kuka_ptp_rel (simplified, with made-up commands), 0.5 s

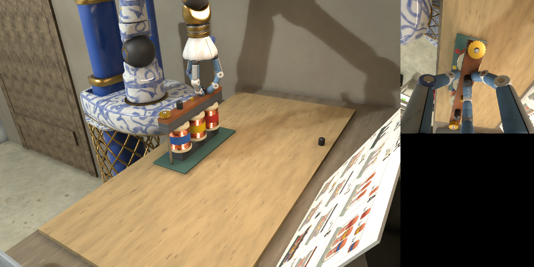R joints 11 2 6 121 0 57 1, 396 -34 169, 0 0 -100, 99 -10 0, 22, tips 0 -24 146, 14 9 144, -15 9 144. Torso joints 531. Base. Camera 1045 -655 498, -66 60 -46, 70 71 -9

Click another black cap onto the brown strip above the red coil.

PTP_REL {A1 0.01, A2 -1.62, A3 -0.08, A4 -1.96, A5 0.20, A6 3.52, A7 -0.21}
GRIP(37.3)
SET_thumb({thumb_x 0.0, thumb_y 4.5, thumb_z 0.0})
SET_index({index_x 2.9, index_y 2.2, index_z 1.7})
SET_middle({middle_x -3.5, middle_y 2.5, middle_z 1.9})
